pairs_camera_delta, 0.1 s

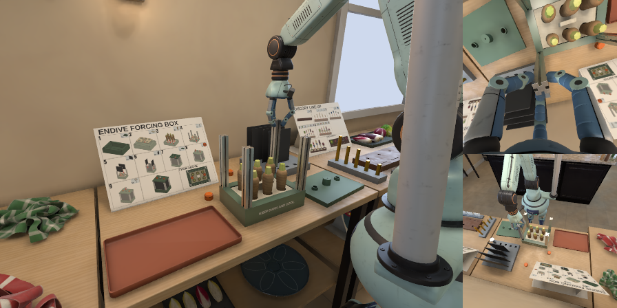R 170 -117 839, 1 94 33, -96 -9 28, 23, tips 0 -19 146, 17 10 146, -16 10 146. Base. Camera 449, 0 -94 -34

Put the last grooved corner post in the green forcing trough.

position x=+0 y=+5 z=+2 grip=-15 thumb thumb_x=+0 thumb_y=+16 thumb_z=-8 index index_x=-17 index_y=-14 index_z=-11 middle middle_x=+15 middle_y=-12 middle_z=-9 | base forward=+0 left=+0 turn_left=+0.0
